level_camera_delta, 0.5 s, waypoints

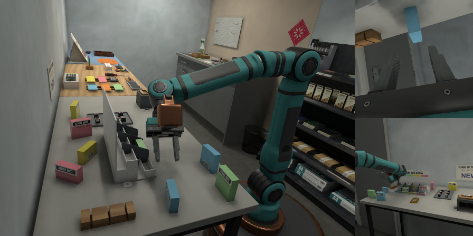R 9 350 553, 18 59 -79, 97 0 23, 46. Base. Camera 453, 4 38 93, 99 -11 0

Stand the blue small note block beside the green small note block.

R520542444498502500500 B500500500
